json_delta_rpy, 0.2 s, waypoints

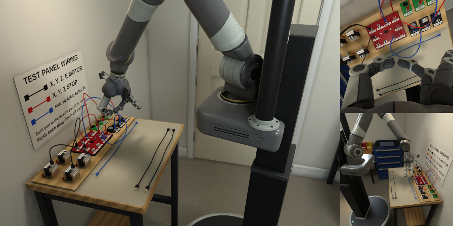R 553 120 177, 27 -2 -96, -22 -97 -4, 6, tips 0 -16 158, 30 123 159, 0 13 160, -30 120 161. Base. Camera -155 898 694, 43 -78 -45, -88 -48 -1

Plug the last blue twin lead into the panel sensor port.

{"arm": {"position": {"x": -20.7, "y": -16.4, "z": 4.4}, "rotation": {"roll": 0.8, "pitch": 1.8, "yaw": -8.5}, "thumb": {"thumb_x": 0.0, "thumb_y": 0.0, "thumb_z": -0.1}, "index": {"index_x": 0.0, "index_y": 2.9, "index_z": -2.8}, "middle": {"middle_x": 0.0, "middle_y": -0.1, "middle_z": 0.1}, "ring": {"ring_x": 0.0, "ring_y": 4.0, "ring_z": -3.5}}}
